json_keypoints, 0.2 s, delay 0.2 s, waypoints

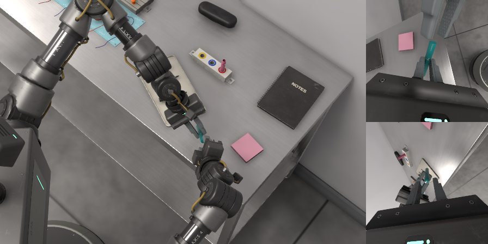R 586 212 985, -2 81 -59, -27 -57 -78, 30. L 580 275 948, 50 -32 -80, -85 -32 -41, 14. Camera 408 -462 2326, 8 49 -87, 100 -7 5
{"right": {"points": [588.0, 114.8, 1055.5, 592.8, 226.2, 1004.7, 579.1, 197.6, 965.6]}, "left": {"points": [519.6, 312.8, 1044.7, 565.5, 269.4, 941.3, 594.4, 280.3, 955.0]}}

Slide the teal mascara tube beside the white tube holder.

{"right": {"points": [587.4, 141.7, 1035.8, 591.7, 252.1, 983.7, 579.4, 225.8, 947.6]}, "left": {"points": [520.0, 313.8, 1045.8, 570.6, 272.6, 944.6, 588.0, 279.2, 952.6]}}
